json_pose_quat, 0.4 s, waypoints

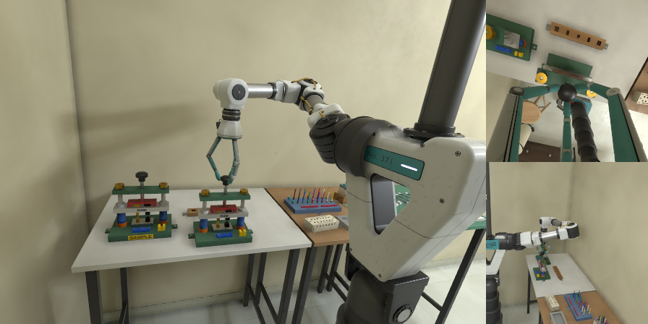R 260 -437 226, 0 0 -100, -97 24 0, 34, tips 0 -23 199, 20 12 199, -20 12 200. Base. Camera 445 305 515, -30 -91 -28, -96 28 10
{"arm": {"position": [0.260, -0.437, 0.226], "rotation": [0.001, 0.618, -0.786, 0.000], "gripper": 0.034, "thumb": [0.000, -0.023, 0.199], "index": [0.020, 0.012, 0.199], "middle": [-0.020, 0.012, 0.200]}, "base": [0.000, 0.000, 0.000]}

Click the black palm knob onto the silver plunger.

{"arm": {"position": [0.260, -0.437, 0.219], "gripper": 0.018, "thumb": [0.000, -0.005, 0.193], "index": [-0.006, -0.001, 0.189], "middle": [0.004, -0.003, 0.190]}}
